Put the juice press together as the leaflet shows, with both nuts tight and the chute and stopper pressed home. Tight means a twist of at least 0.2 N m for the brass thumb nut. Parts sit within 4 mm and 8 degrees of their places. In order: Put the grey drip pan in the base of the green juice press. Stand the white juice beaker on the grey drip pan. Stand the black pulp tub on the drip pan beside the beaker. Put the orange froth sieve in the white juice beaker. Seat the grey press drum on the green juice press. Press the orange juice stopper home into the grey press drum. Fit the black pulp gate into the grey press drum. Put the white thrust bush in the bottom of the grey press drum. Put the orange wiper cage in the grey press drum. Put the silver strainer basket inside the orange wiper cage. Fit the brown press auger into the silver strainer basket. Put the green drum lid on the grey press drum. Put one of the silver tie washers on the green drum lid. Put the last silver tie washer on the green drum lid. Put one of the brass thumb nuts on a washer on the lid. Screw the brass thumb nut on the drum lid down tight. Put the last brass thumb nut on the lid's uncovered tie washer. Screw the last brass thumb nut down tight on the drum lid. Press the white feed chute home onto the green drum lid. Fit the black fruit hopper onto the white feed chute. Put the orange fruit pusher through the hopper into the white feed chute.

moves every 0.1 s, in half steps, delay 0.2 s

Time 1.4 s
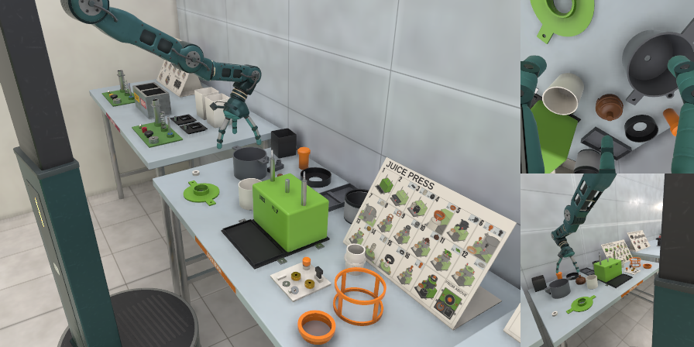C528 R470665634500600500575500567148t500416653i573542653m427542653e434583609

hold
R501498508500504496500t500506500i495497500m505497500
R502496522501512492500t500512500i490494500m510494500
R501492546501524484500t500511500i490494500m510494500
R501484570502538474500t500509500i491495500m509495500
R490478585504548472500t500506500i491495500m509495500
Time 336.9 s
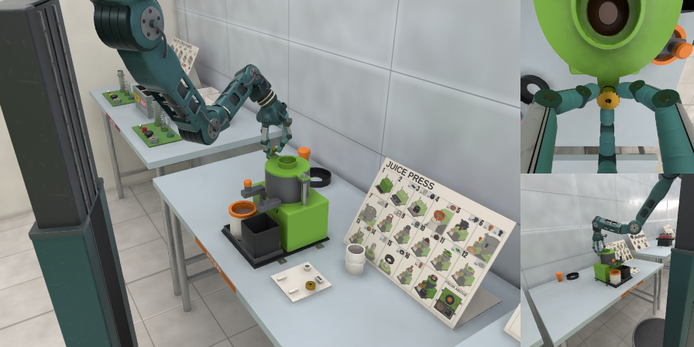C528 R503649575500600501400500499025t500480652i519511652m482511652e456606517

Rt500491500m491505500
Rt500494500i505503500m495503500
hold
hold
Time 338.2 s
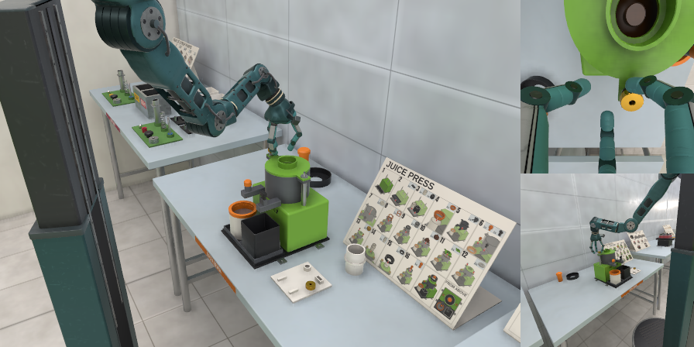C528 R507649578500600500400500498050t500469652i532518653m473516652e459602521

R453498515i492495499
R447500484i490494498
R474502462i497498499
R503500457i501500500
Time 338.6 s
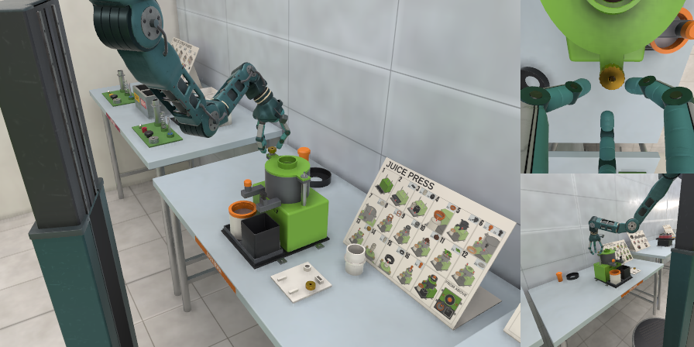C528 R497649580500600501400500498046t500469652i526515652m473516652e453605520

R503502452t500501500
R492502449t500505499
R510500453t500508498
R539500464t500509498
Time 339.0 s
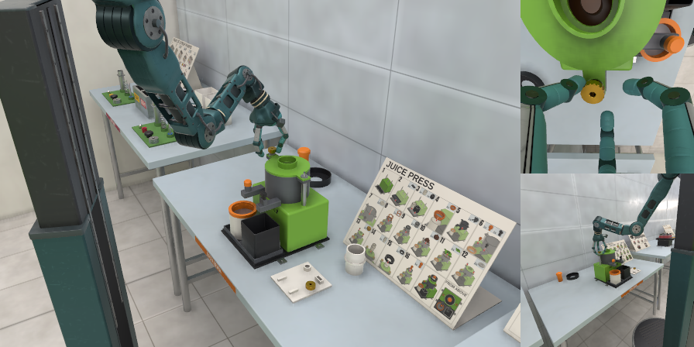C528 R497649572500600501400500498050t500463653i527515652m473516652e452609513

R545500495t500503500
R535502522t500499500
R541500525t500498501
R546500518499502498500
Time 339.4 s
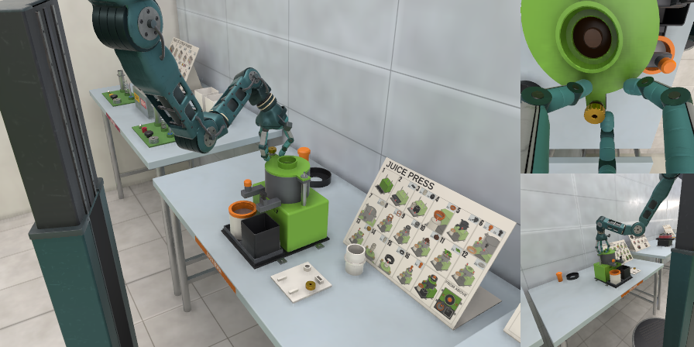C528 R503649570499600501400499498048t500470652i527515652m469518653e455608513

R532500533m508496498
R509500552m508495498
R481498540m502499500
R462498519
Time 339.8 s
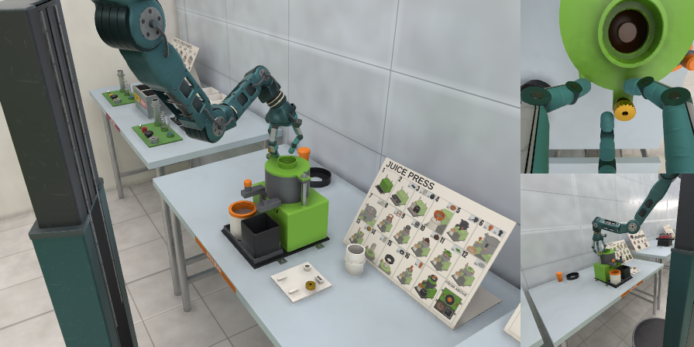C528 R510650577499600500400499498045t500469653i527515652m474515652e460602520

R459500521
R461500533
R455498514i492496499
R447500484i491495498
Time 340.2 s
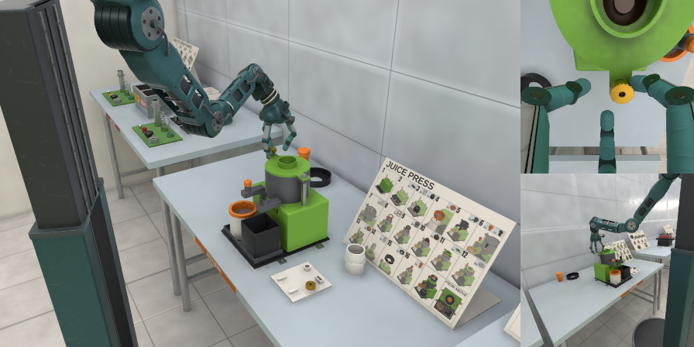C528 R503649581500600500400500498050t500469653i533519654m474515653e457602523

R472502463i497498499
R503500457i500500499
R505500451i501501500
R493502447
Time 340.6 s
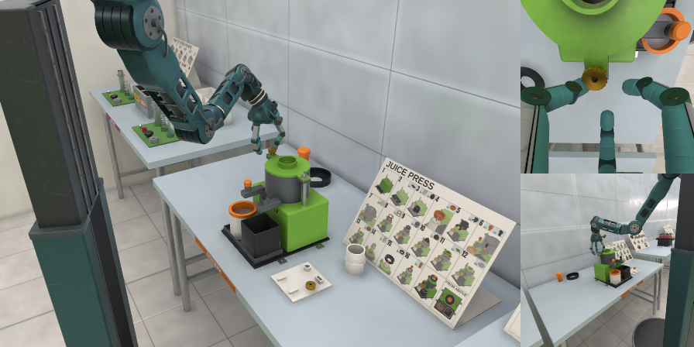C528 R497649578501600502400501498048t500464654i526515652m474515653e453607517

R510502453t500508498
R539500464t500509498
R545500495t500502499
R533502523
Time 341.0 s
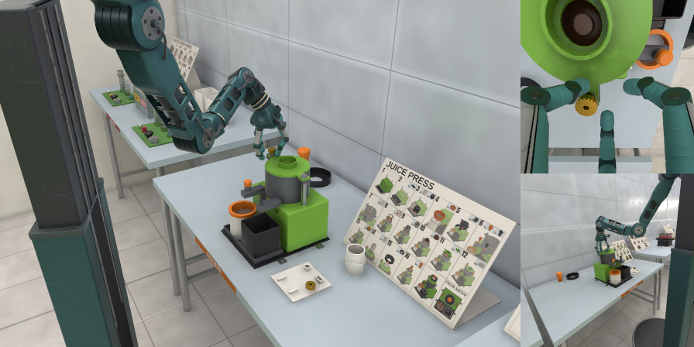C528 R501649567500600501400500498045t500470652i527515652m474515653e454610511

R541500525
R548500517t500499501
R534500532m507496498
R509500552t500499500m508495497
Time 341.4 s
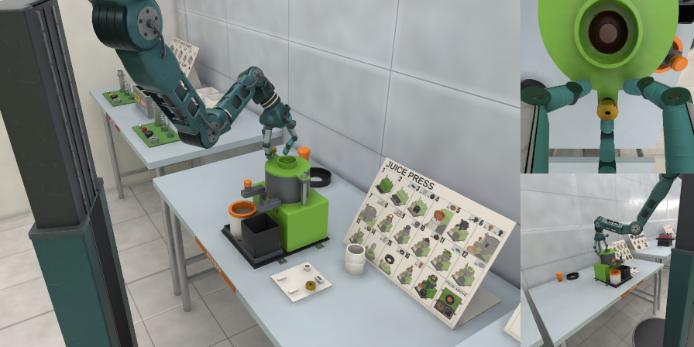C528 R508649572500600500400500498050t500469652i527515652m467519654e458606515

R482496542m503499499
R462498519m500500501
R459500521m499501501
R461500533
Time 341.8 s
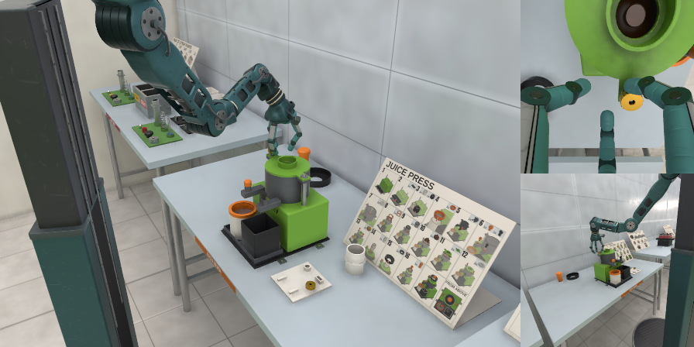C528 R507649578500600499400500498049t500469652i531518653m474515652e459602521

R453498515i493496499
R447500484i491495498
R472502463i497498500
R503500457i499500500
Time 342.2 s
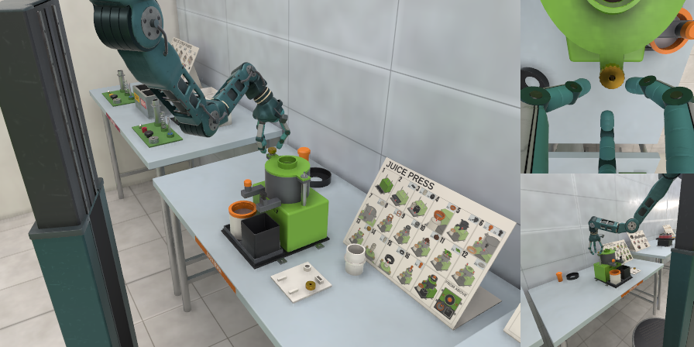C528 R497649580500600500400500498046t500468652i527516652m473515653e454605520

R505500451i501501500
R493502447t500505499
R510502453t500509499
R539500464t500509498
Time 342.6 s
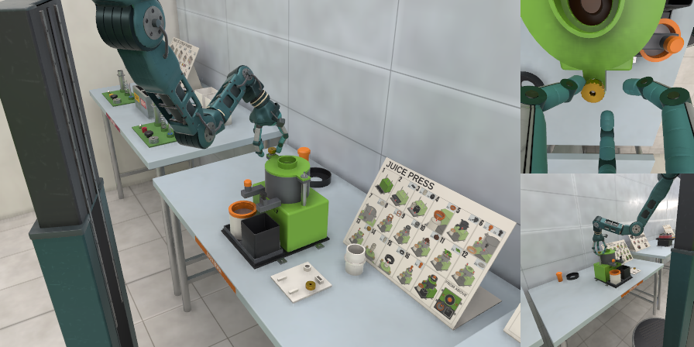C528 R497649572500600501400500498050t500463653i527515652m473515653e452609513

R545500495t500502500
R536502523t500499500
R541500525
R547500515
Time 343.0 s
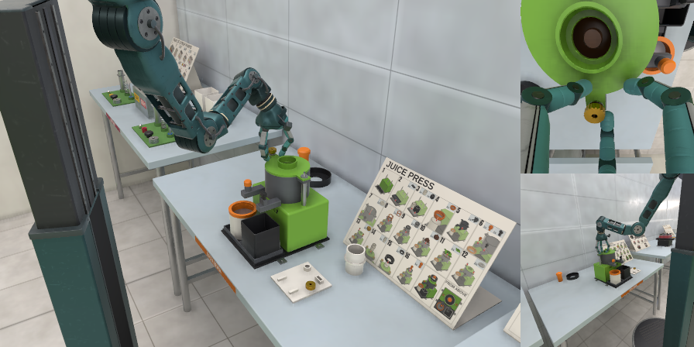C528 R503649570499600500400499497048t500470652i527516652m469518654e455608513

R532500533m507496498
R509498552m508495498
R481496540m503498499
R462498519m501500500
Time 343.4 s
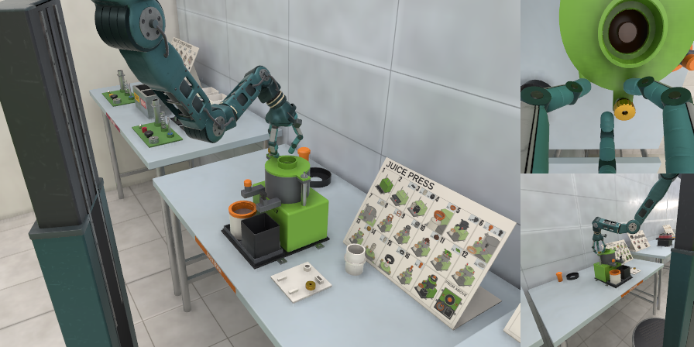C528 R510649577499600500400499498046t500469652i527516652m473516652e460602520

R460500523m499501500
R461500533
R455500514i492496499
R447502484i491495498
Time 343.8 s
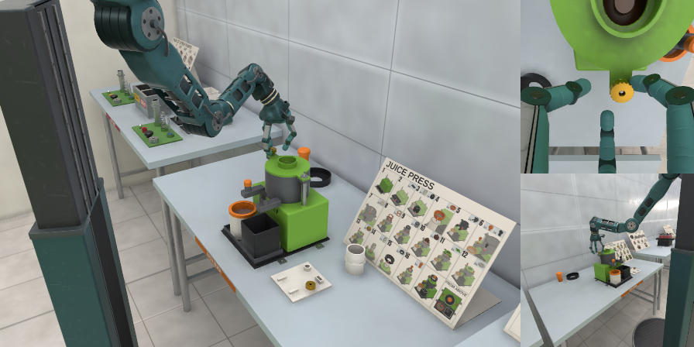C528 R503649581500600500400500498051t500469652i534519654m473515652e457602523

R472502463i497498499
R503498457i499500500
R505500451i501501501
R493502447
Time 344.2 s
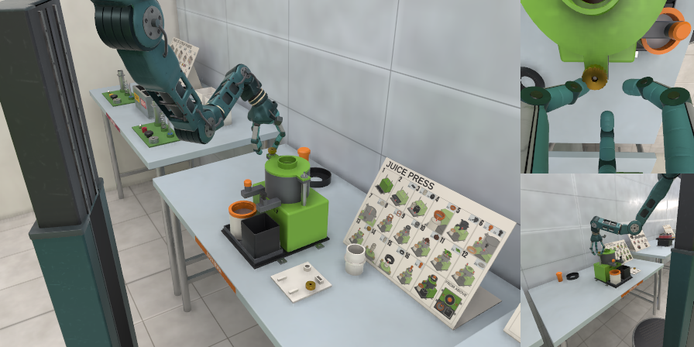C528 R497649578501600502400501498048t500464654i526515652m473516652e453607517

R510502453t500508498
R539500464t500509498
R545500495t500502499
R535502522t500499500
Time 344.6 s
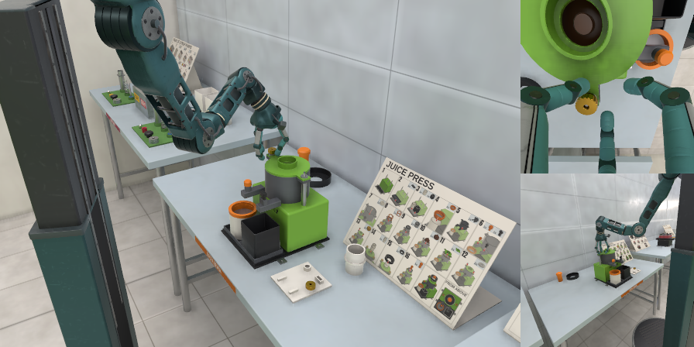C528 R501649568500600501400500498046t500470652i527516653m473516652e454609511

R541500525
R546500513
R534500515m508496499
R513500523m509495499
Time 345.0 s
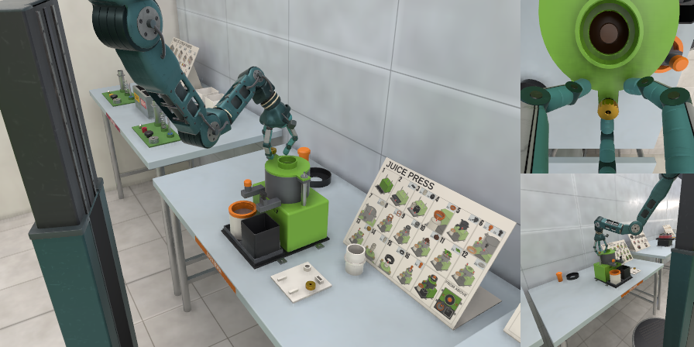C528 R508649572500600500400500498051t500469652i527516653m467519653e458606515

R499496519m504498499
R496496509m500500499
R497500504m498501500
hold
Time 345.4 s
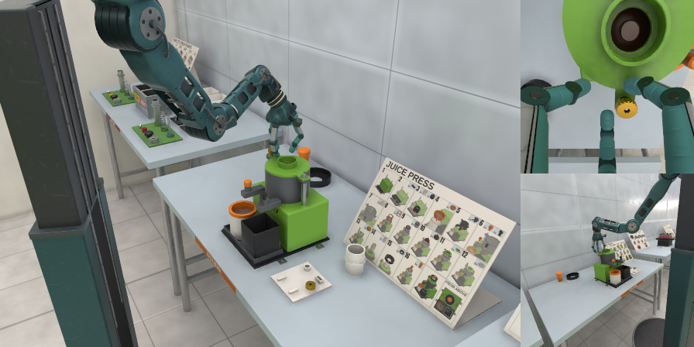C528 R510649575500600500400500499045t500469652i527516653m475515652e460604519

hold
hold
R499500514
R496500530
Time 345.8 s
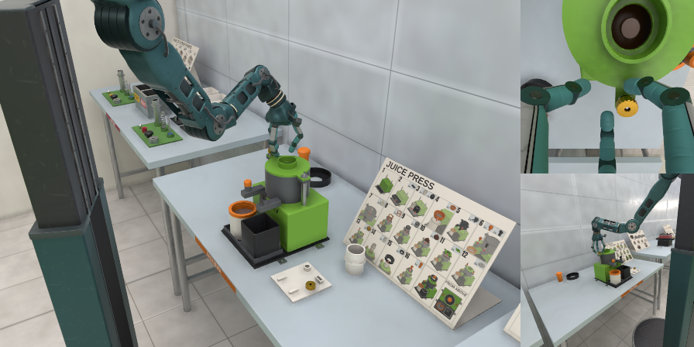C528 R510649575500600500400500499046t500469652i527516653m473516652e460604519

R481498524
R467500511
R462500522
R462500531i494497498
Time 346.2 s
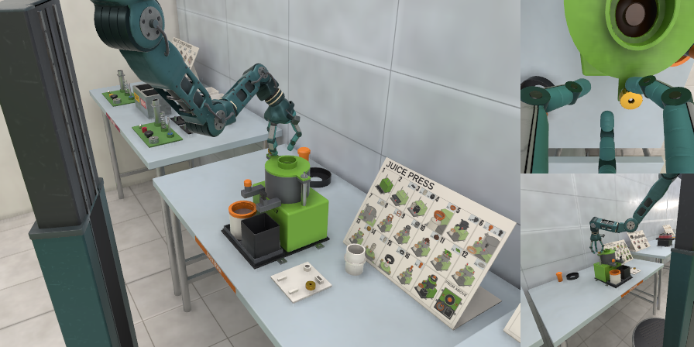C528 R507649578500600500400500498050t500469652i532518654m473516652e459602521

R452498513i491495497
R446500485i490494496
R473502465i497498499
R503500457i501500500
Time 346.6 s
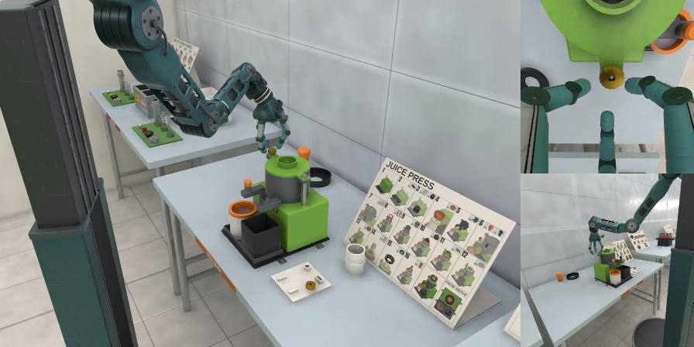C528 R497649580500600500400500498045t500469652i526515652m473516652e453605520

R505500451t500501500i502501501
R493502447i502501501
R510502453t500508499
R539500464t500509498
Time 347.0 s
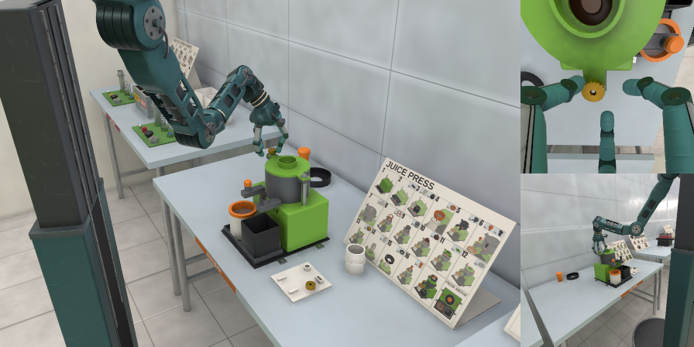C528 R497649572500600501400500498050t500463653i526515652m473516652e452609513

R545500495t500502499
R536502523t500499500
R541500525
R547500515m505497499
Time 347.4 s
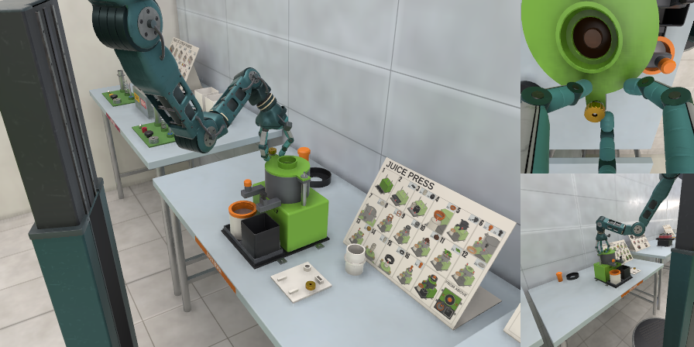C528 R503649570499600500400499497049t500470652i527516652m469518653e455608513

R532500533m508496498
R509500552m508495498
R481498540m503498499
R462498519m500500501
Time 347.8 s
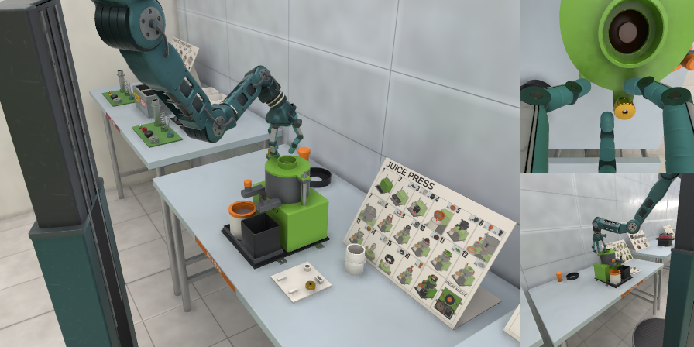C528 R510650577499600500400499498046t500469652i527516652m474515652e460602520

R460500523
R461500533i495497499
R454498512m499500500
R447500484i491495498
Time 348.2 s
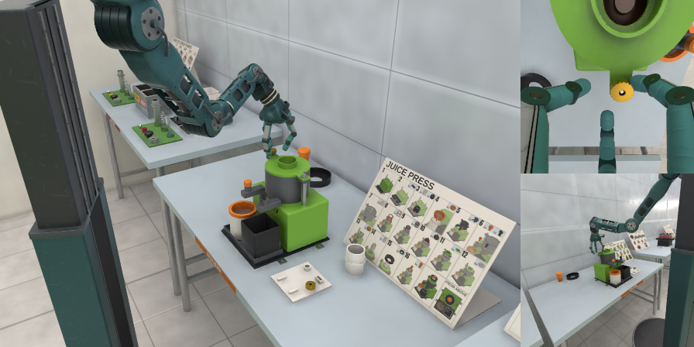C528 R503649581500600500400500498051t500469652i534519654m473515653e457602523

R472502463i497498499
R503500457i499500500
R505500451i501501501
R493502447t500505499
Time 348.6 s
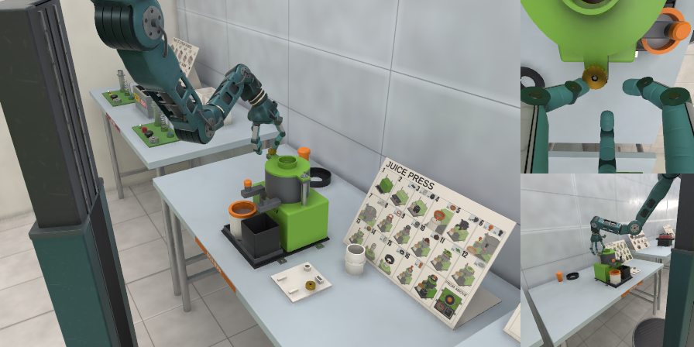C528 R497649578501600502400501497048t500464653i526515652m473516653e453607517

R512502448t500509498
R540500461t500509498
R544500493t500503500
R534502524t500499501
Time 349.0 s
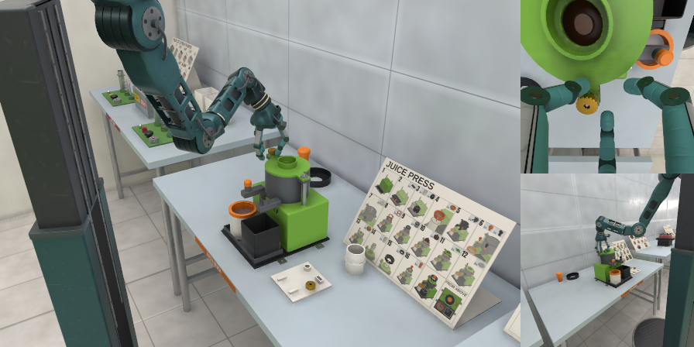C528 R501649567500600501400500498046t500470652i527516653m473516653e454610511

R541500528
R551498517m504498499
R537500516m507496498
R508500523m508495498
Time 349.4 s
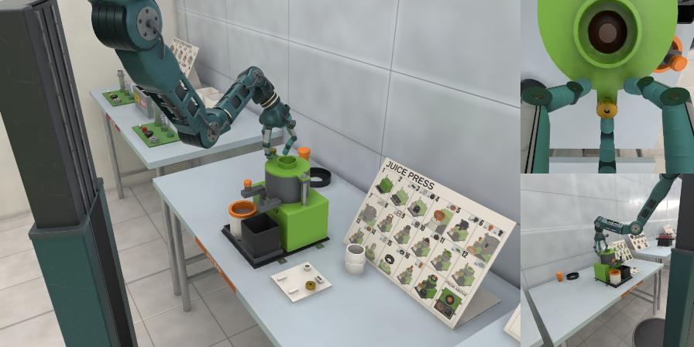C528 R508649572500600500400500498050t500469653i527516653m467519654e458606515

R471498518m504498499
R448498509501498497500m501500500
R460498502502482499500m499501500
R486500499500464500500
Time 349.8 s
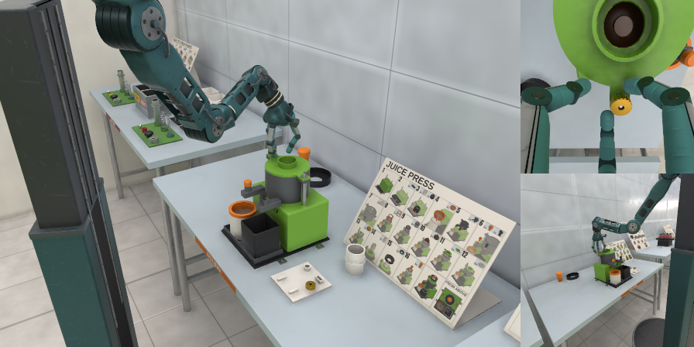C528 R505649575500600501400500498045t500469653i527516653m474515652e457605517

R502502499498442501500
R503504498498428501500
R502502499501436502500
R500500500503454501500
